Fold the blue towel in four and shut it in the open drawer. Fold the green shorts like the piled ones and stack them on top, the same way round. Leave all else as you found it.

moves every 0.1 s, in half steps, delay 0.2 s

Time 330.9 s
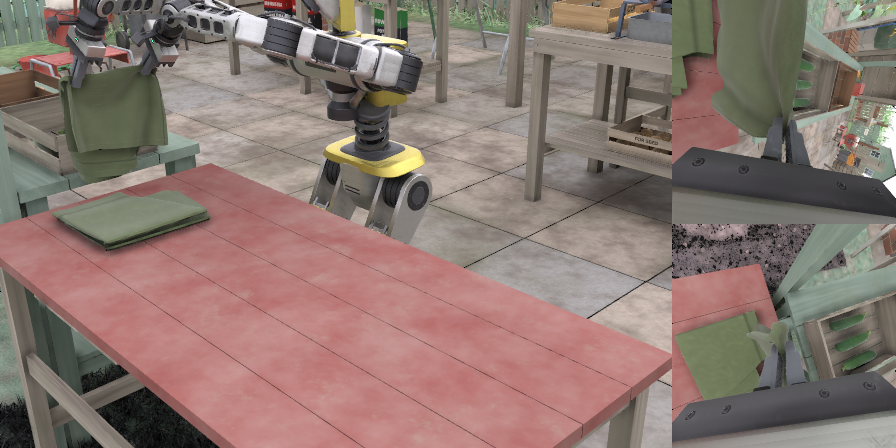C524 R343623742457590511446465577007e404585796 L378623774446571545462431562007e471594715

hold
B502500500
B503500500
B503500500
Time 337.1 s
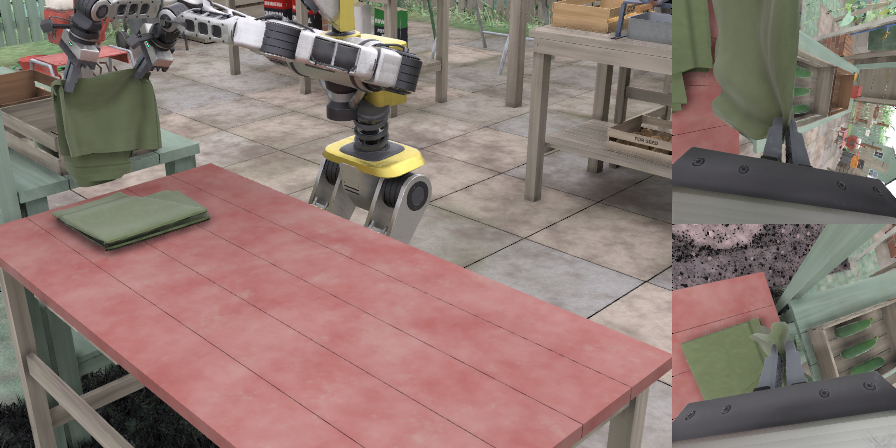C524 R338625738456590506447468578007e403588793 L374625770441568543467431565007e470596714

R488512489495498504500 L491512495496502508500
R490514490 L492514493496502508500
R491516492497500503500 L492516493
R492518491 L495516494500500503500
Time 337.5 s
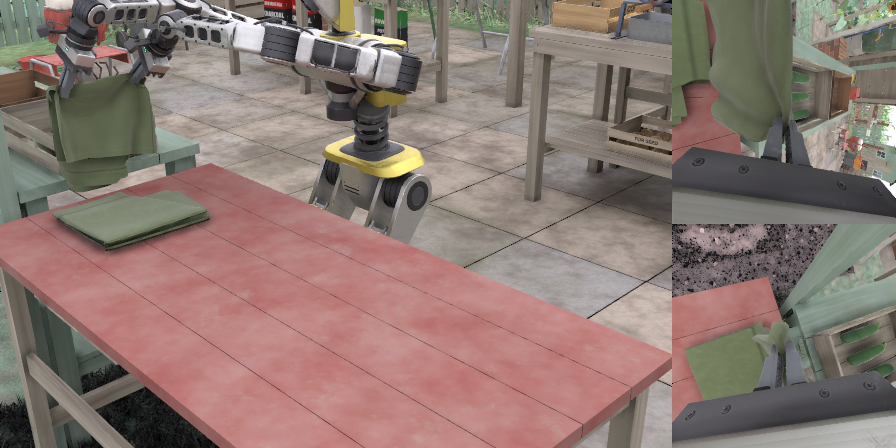C524 R335628736455589503446470579007e402591792 L371628768437566541472431567007e470598713

R492518493 L495518497
R494518492 L496520495
R495518494 L496520495
R496518495 L497520497
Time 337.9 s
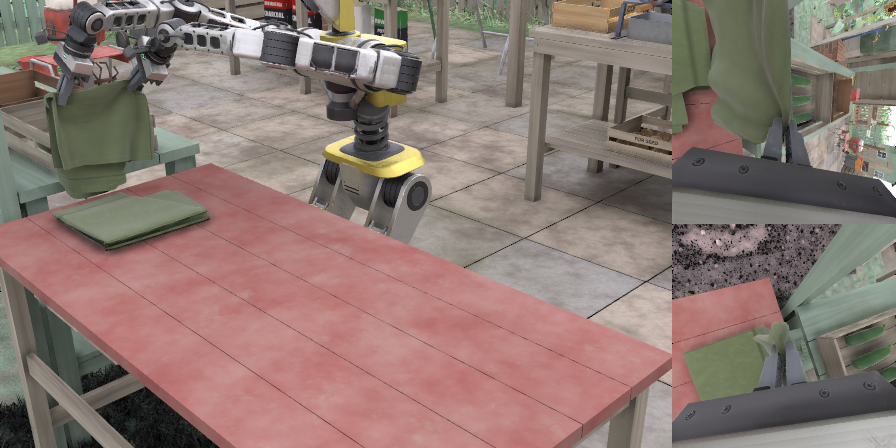C524 R334632735454589503446470579007e402593791 L370632767436566541472431567007e469600712

R496518495 L499520498
R497514497 L499516498
R499508498 L499508498
hold
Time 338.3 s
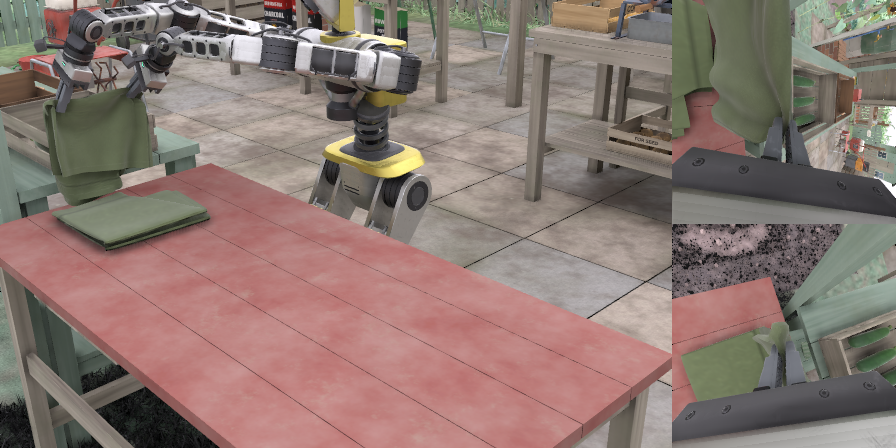C524 R333636734454589503446470579007e401595790 L369636766436566541472431567007e469603712

L501500502
hold
hold
hold
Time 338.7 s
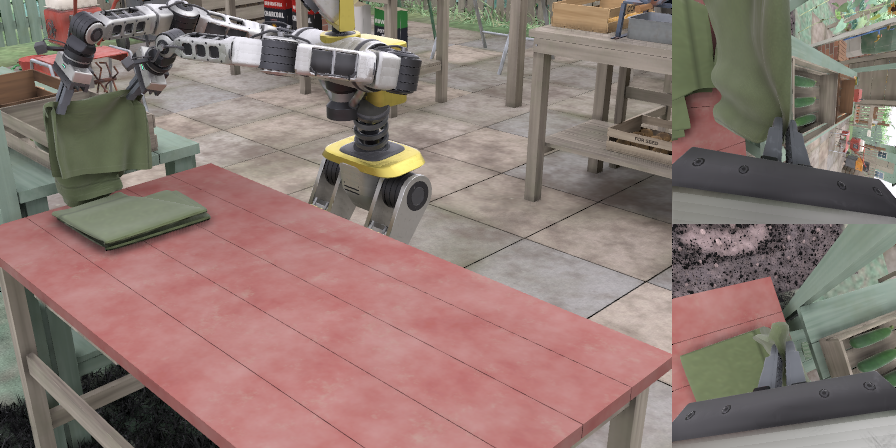C524 R333637734454589502446470579007e401595790 L369637766436566541472431567007e468603712

hold
hold
hold
hold
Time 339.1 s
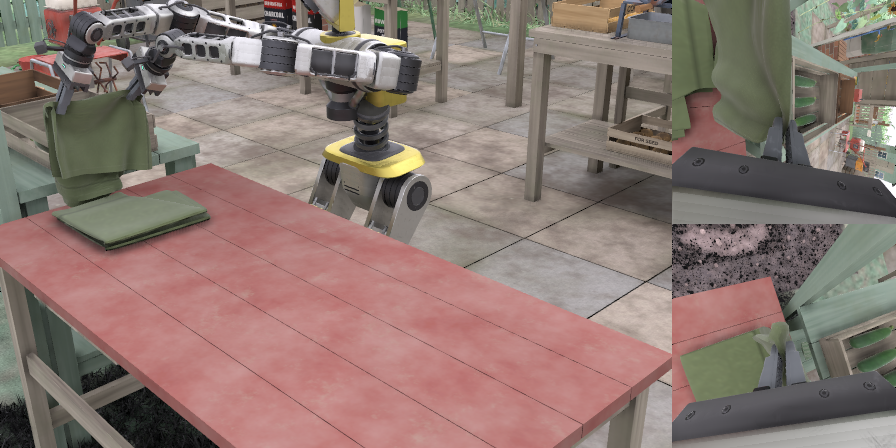C524 R333637734454589503446470579007e401595790 L369637766436566541472431567007e468603712

hold
hold
hold
hold
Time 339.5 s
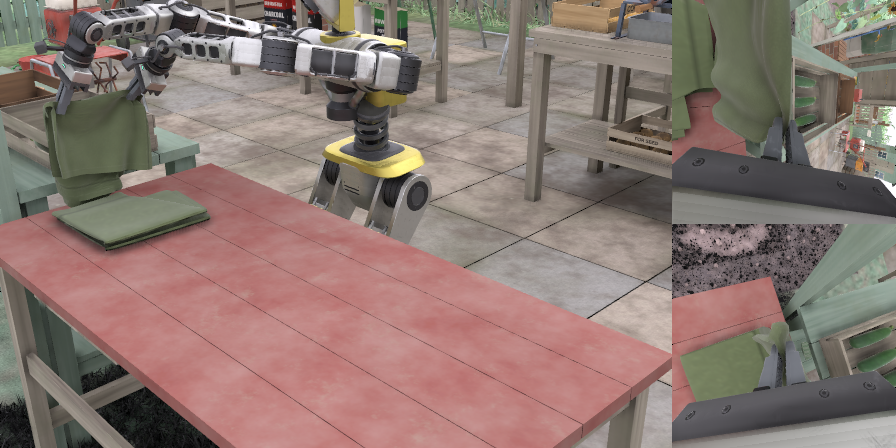C524 R333637734454589503446470579007e401595790 L369637766436566541472431567007e468603712

hold
hold
hold
hold
hold
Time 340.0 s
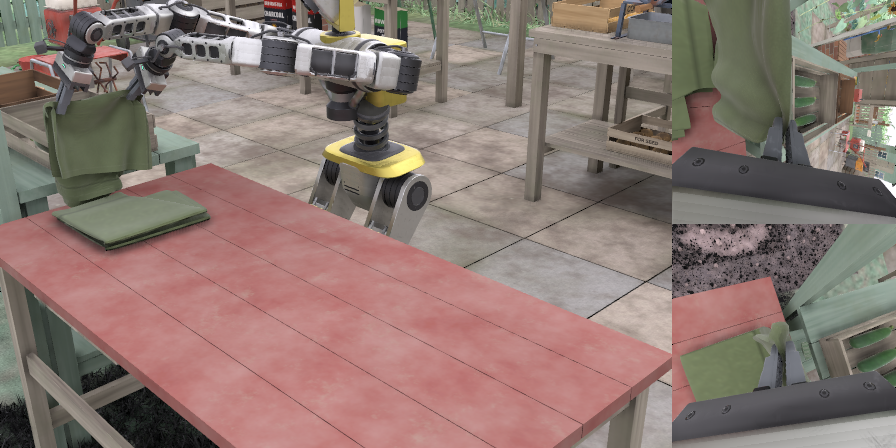C524 R333637734454589503446470579007e401595790 L369637766436566541472431567007e468603712

hold
hold
hold
hold
R502508496 L503508497
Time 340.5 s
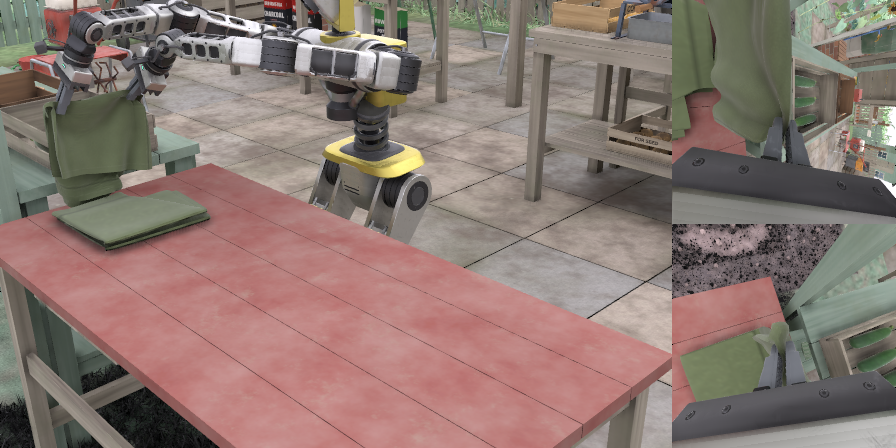C524 R333637734454589503446470579007e401595790 L369637766436566541472431567007e468603712

R503518495 L505518496500500500500
R502524493 L503522495e502500493
R502524493 L506522495499500498500
R504524492 L508522494
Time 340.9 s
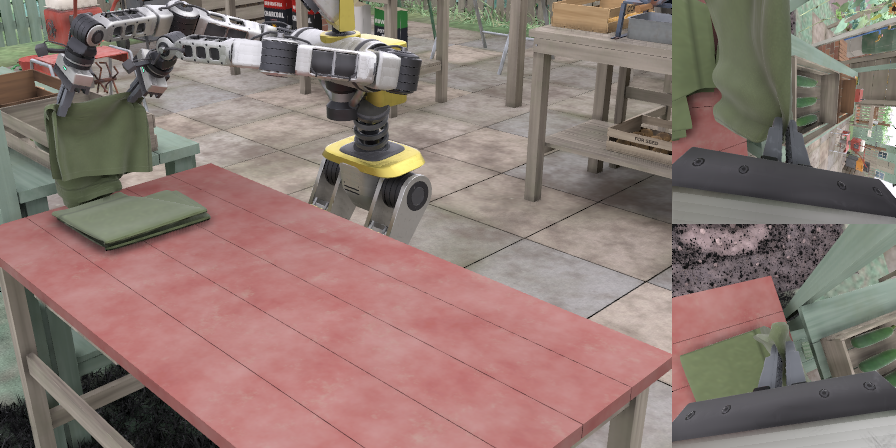C524 R334639733454589503446470579007e401596790 L369640765437566541472431567006e469604711

R505524493e498502501 L508524494
R505526491498498501500e498502501 L508526494
R507526489e497506500 L508526494
R507528489498500501500e497510500 L509528492499500498500
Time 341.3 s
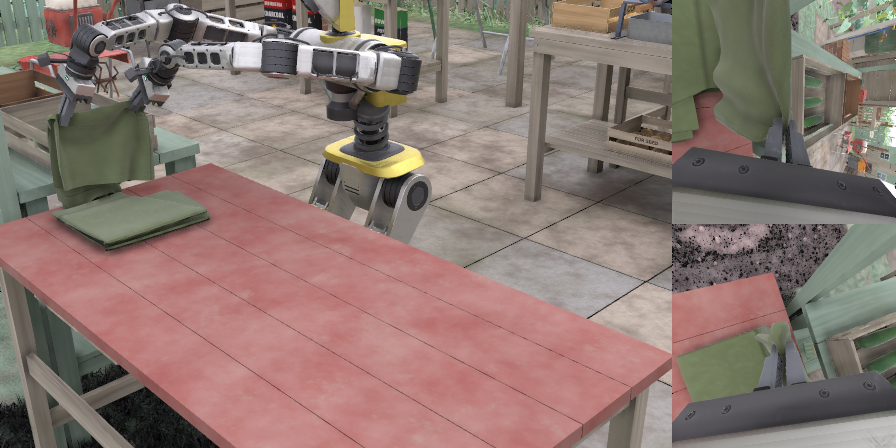C524 R335645732454589502446470579007e400597790 L370645763437567540471432568007e469605708

R507530489e497510497 L509530492
R508532488 L511532491
R510530487 L511532488497500500500
R511526486500500503500 L513528487
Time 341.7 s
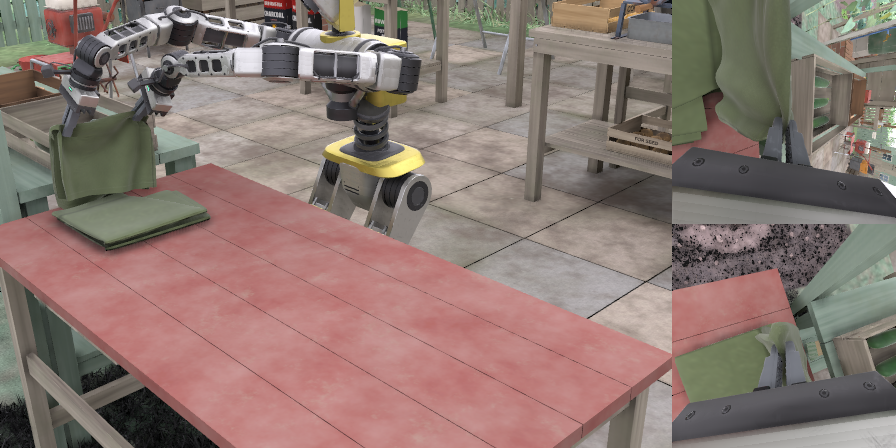C524 R336651730454589502446470579007e400600790 L372651762437567539471433568007e470607706

R513522484498500504500 L514522489
R515518480 L517518483499500498500
R518512478 L519514479497498497500
R521508472498500501500 L522508477
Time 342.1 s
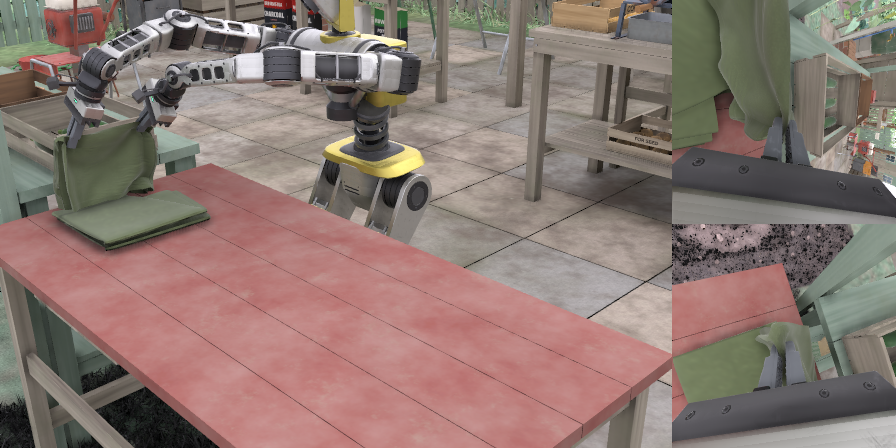C524 R339657726453588501447470579007e400601788 L375657758437568538470434569006e471607702

R523508471497500503500 L524508473499500498500
R525508470 L527508470496500498500
R526508469500498503500 L526506471e518478478
R525508470498498504500 L524508473497500497500e518480481
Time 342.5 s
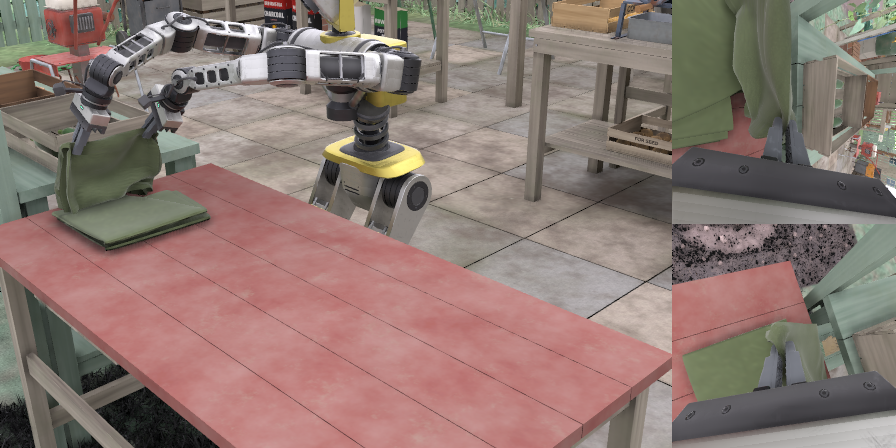C524 R344659721452588501447471580007e401602785 L380660753438570536468436570006e475605696

R523512471 L524512473497498497500e516490479
R521514472 L523516474
R521516472500500503500 L523516474499500498500
R520520474498500504500e512504477 L523520474497500497500
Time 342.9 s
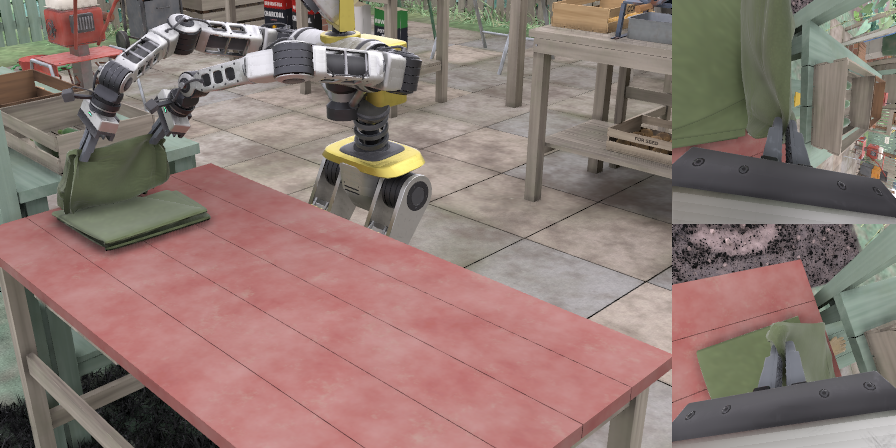C524 R349662715451587500447470580007e403604780 L385662747439571534467438571006e478603692

R520522474 L522522477
R520520476 L521522478497498500500
R520522476498500501500 L521522478496498498500
R518522478 L521520478
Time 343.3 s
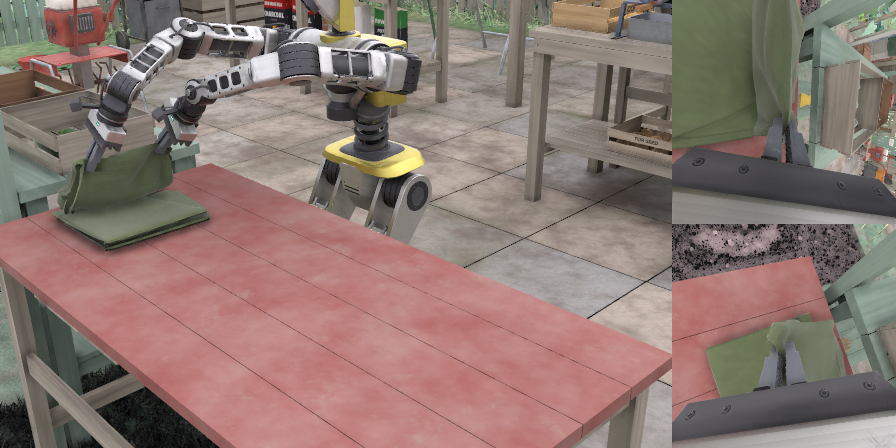C524 R354666709449586499448470580007e406605775 L389666741440573533465439572006e481602688

R518522478497500503500 L521522478499500498500
R517522476498500504500 L519524479499500498500
R516524479 L518524481499500498500
R515526480 L518526481496500498500e508496494
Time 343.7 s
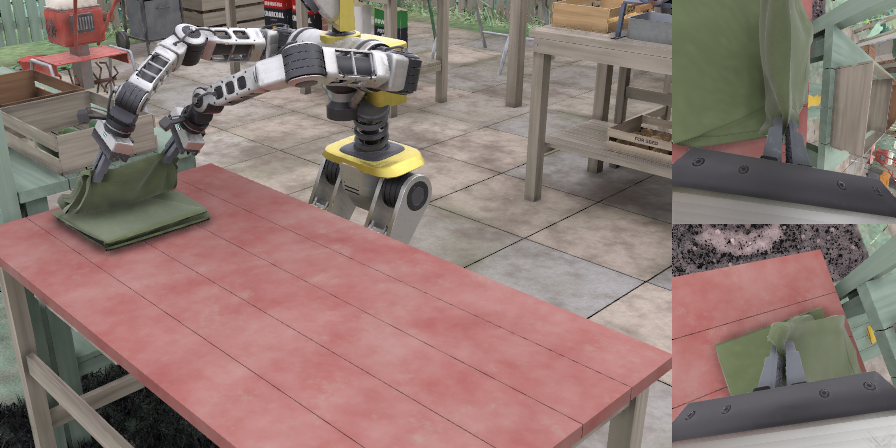C524 R358671704448586498448471580007e408609771 L394671736440574530464441572006e484603684

R515524480498500501500 L518526481
R516524479497500503500 L517522483499500498500
R515524480 L516524482499498498500
R513524482 L516524482
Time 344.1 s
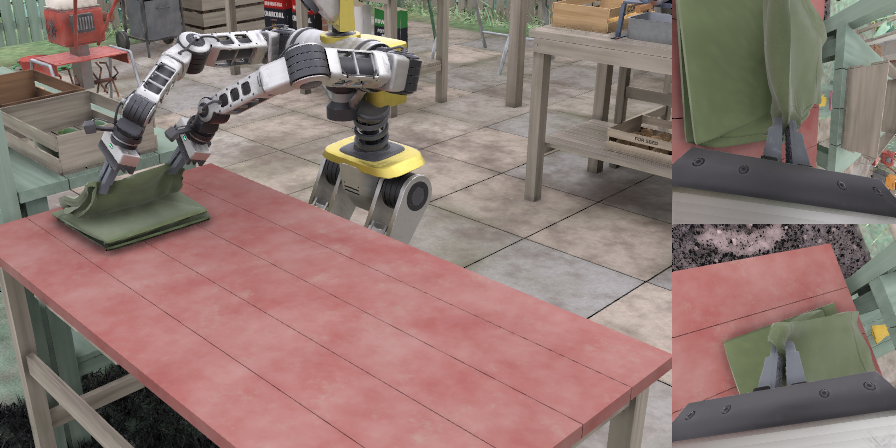C524 R362677700448585498449470581007e411613767 L397677732441575529463443573006e486604682

R513524482500500503500 L516524485499500498500
R515524483 L515524483497500497500
R513522484 L515524483
R512522483498498501500 L516522485497500500500e503498497
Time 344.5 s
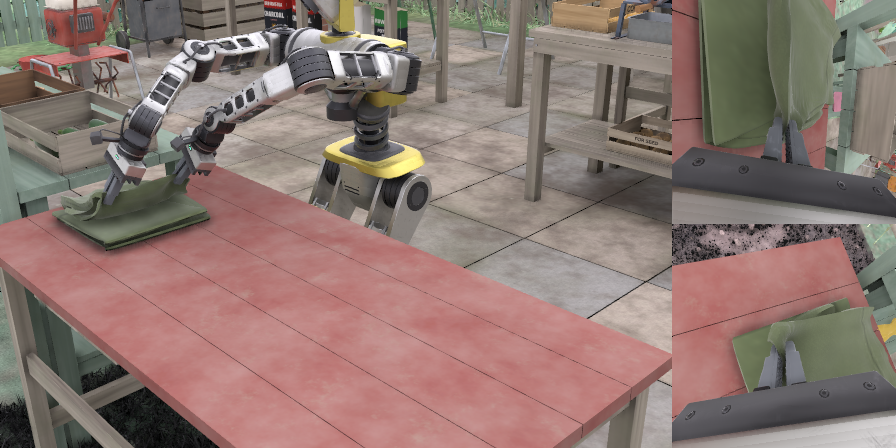C524 R365682696447585498449470581007e415618763 L401682728441576528462444574006e487605680

R513520482497498503500 L516520485e505498496
R513518484 L514518486499500498500e510508490
R513518484 L516518485499498498500e511516486
R512518483 L514516486e515518483
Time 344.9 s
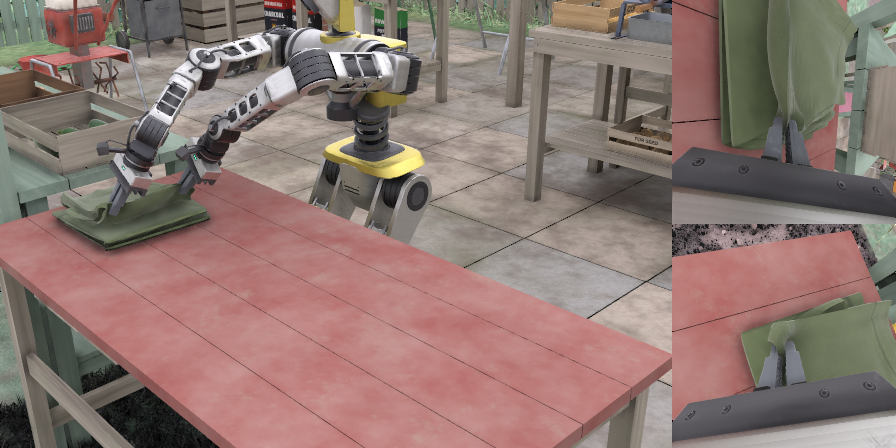C524 R368687692446584497449470581007e418622760 L404687724442577526462445574006e488606679

R512516483498500501500 L513514484499500498500e515520483
R513514484 L514514486
R513514484 L514514486499500498500
R508512488
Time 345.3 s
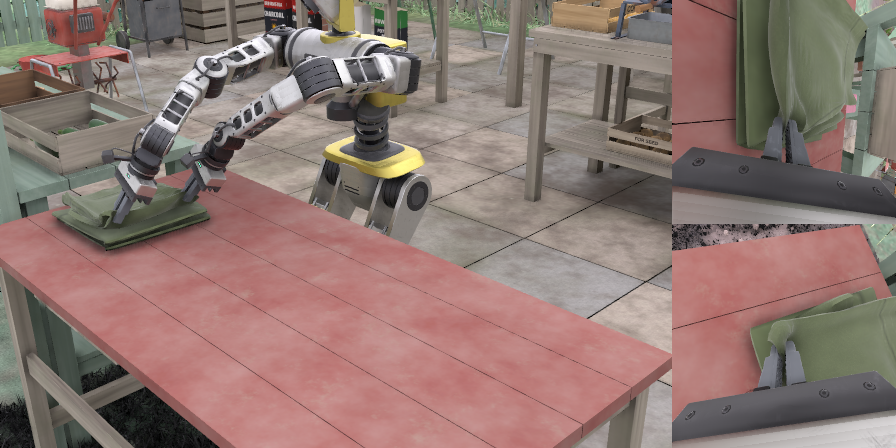C524 R371690689445584497450470581007e423626757 L406690721442577526461446574007e491610675

R505508493
L503506497
hold
hold
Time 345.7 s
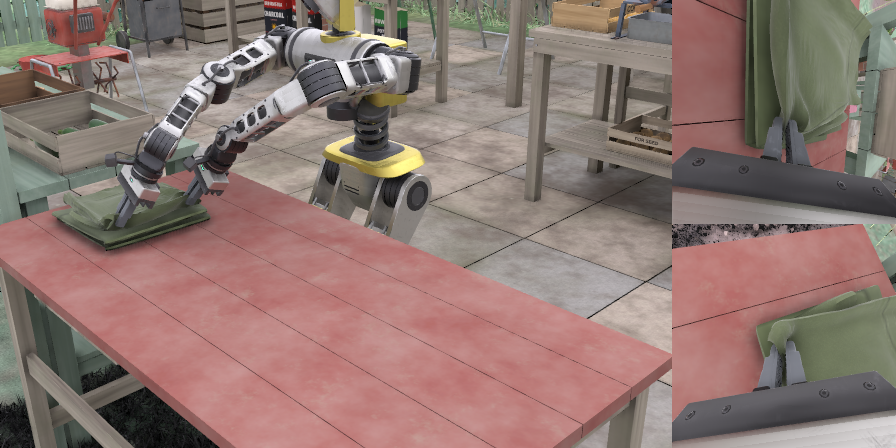C524 R372691688445583497450470581007e426628755 L407691720442577525461446574007e492611675

L503504497497500497504
R503504495497500500506 L505502496497500497507
R505504493497500497500 L502496496
R505502493497500497514 L501494494499498498511
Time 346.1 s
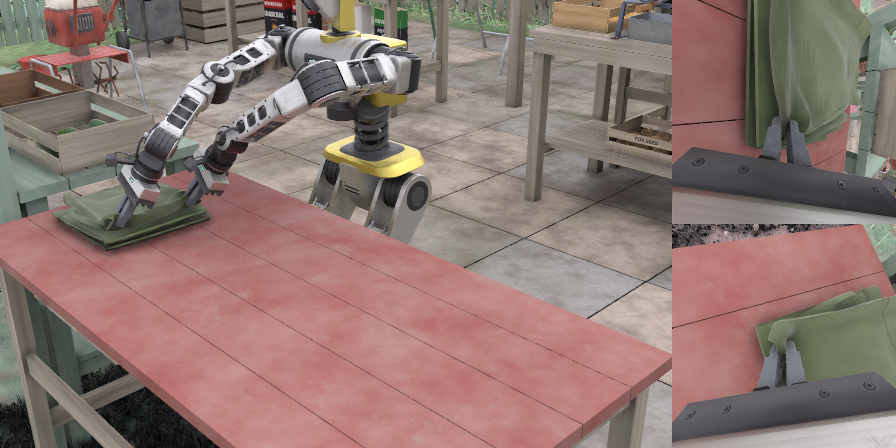C524 R372691688444583497450470581007e426628755 L408692719443578525460447575014e492610675

R500496497 L500492497
R502494499499500498511 L500492497499500498511
R502494499 L502494496
R500494497 L502496496
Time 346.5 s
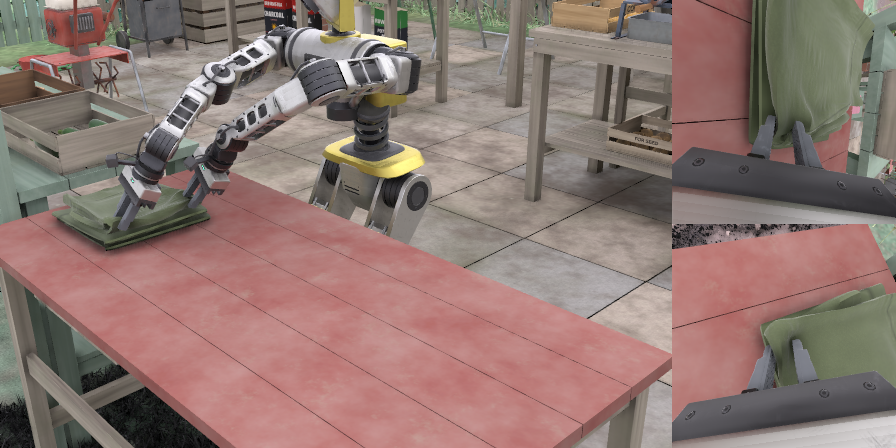C524 R372691686445584496450471581036e426628755 L408691719443579524459448575036e493609675

R500496497 L502496499
R503498497 L502496499
R503498497497498500500 L502498499497500500500
R502498499497498500504 L502500499497500500503
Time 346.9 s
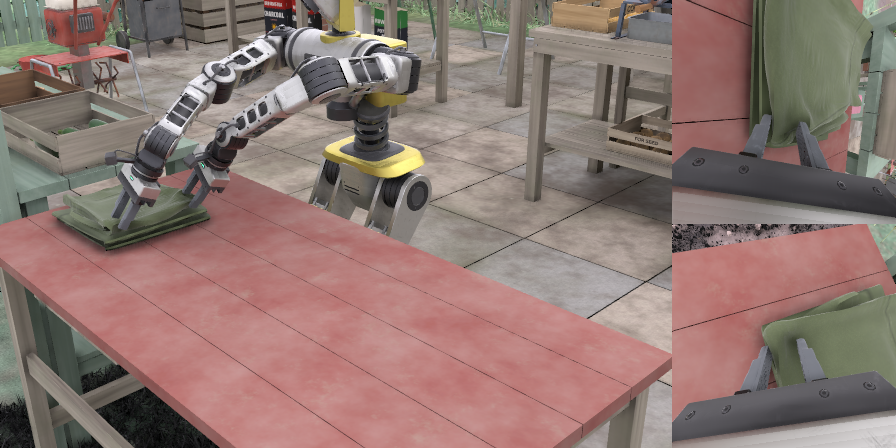C524 R373690686446584496450472582036e427628754 L409690718443579524459448575036e493608674

R502500496497498497500 L505500496496498495500
R511500488494496492500 L511498488494496492500
R516498485492494491500 L513496484492496491500
R513496484492494491500 L515498483492494491503
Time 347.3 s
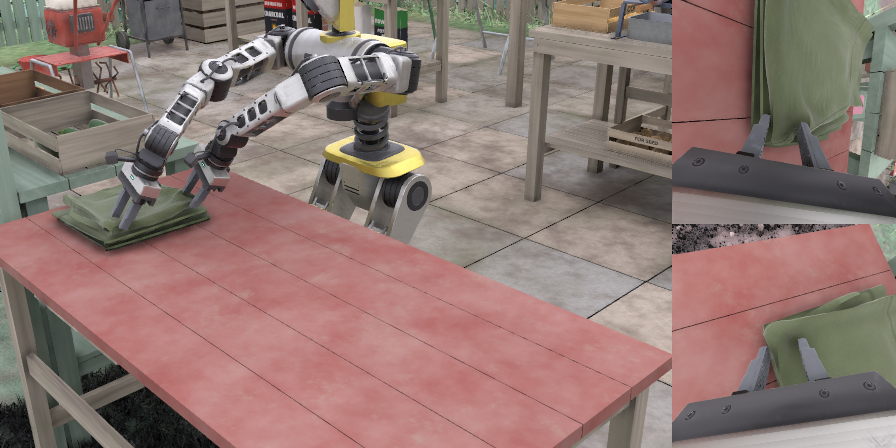C524 R374690685448585493448474581040e424626756 L410689717445581521457451576039e493607675

R515498483492494491500 L515498483491494489500
R515498483492494491504 L515496483491496489500
R515496483491494489500 L513498484491496489500
R513496484492494491500 L514498486492496491503
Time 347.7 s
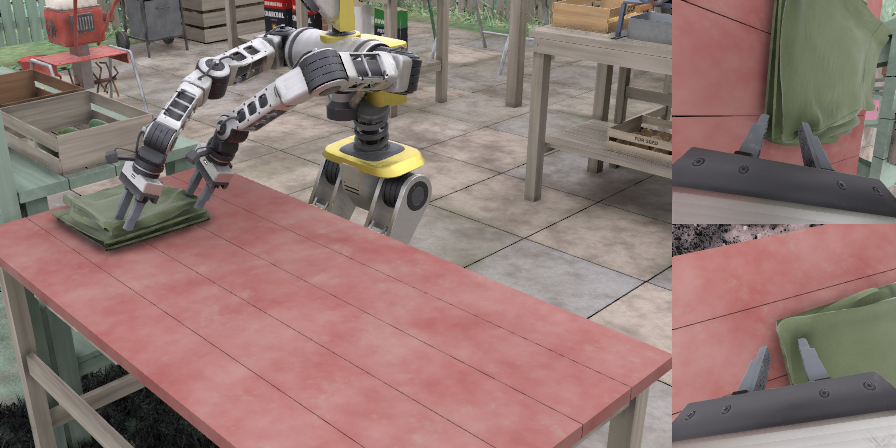C524 R377689681454588486442483580040e423625757 L413689713451586514451459577042e493603675

R514488489492494491500 L514488489492496491500
R513476494496496488503 L513476494496496488500e502472509
R513466500498496488500 L513466500497498487500
R513464500500496490500 L513464500497498487503
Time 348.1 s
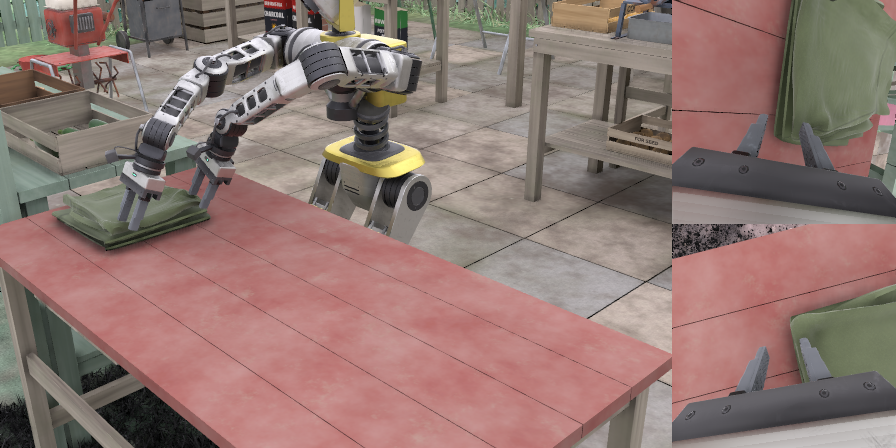C524 R380687678462590479438492578047e420623758 L416687710457590507446468578045e493599677

R513464500498496488500 L513464500497496487500
R513466500498496488500 L512466498497496487500
R509462508501498492500 L511462507498498491500
R510458515506500495503 L508458517499498493500
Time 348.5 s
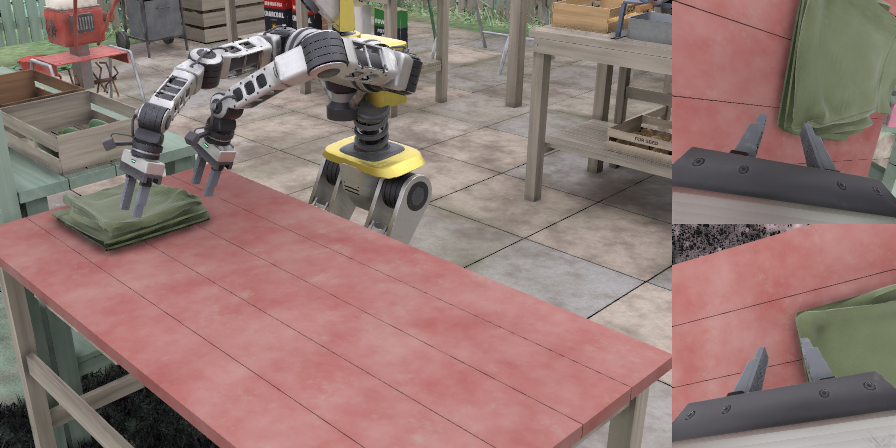C524 R383679678470593477435499576047e418618760 L419679710466594504441475577048e494594678

R508456522509502498500 L505456522501500494500
R506456523510502497500 L503456523501500494503e498474514
R504456525510502497500 L504456525501500494500e500472516
R506456523509500498500 L506456523501500494500
